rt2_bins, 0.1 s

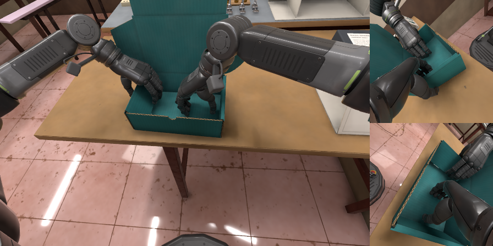R 502 142 805, 3 -21 -98, -12 97 -21, 61, tips 15 9 124, 21 85 125, 4 85 125, -13 85 122, -28 87 110. L 495 315 813, 0 -4 -100, -14 99 -4, 44, tips 15 -20 124, 21 -79 125, 4 -80 125, -12 -76 122, -27 -78 109. Base. Head 21 41. Camera 186 32 1203, 53 27 -80, 35 -93 -8

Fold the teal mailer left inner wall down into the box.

0 128 128 128 128 128 128 83 128 128 128 128 128 128 128 128 128 128 128 128 128 128 128 128 129 127 130 128 128 159 128 126 127 128 129 128 128 129 128 128 129 128 128 129 128 128 128 128 128 128
